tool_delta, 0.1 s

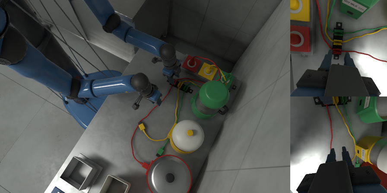R 19 1062 345, 32 95 -8, 82 -31 -48, 24. L 118 1106 491, 21 96 -16, -57 -1 -82, 41. Base. Camera 1174, -3 94 33, 100 4 0

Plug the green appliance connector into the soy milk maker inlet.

R451531498499493502506 L487510484493513519497 B500500500
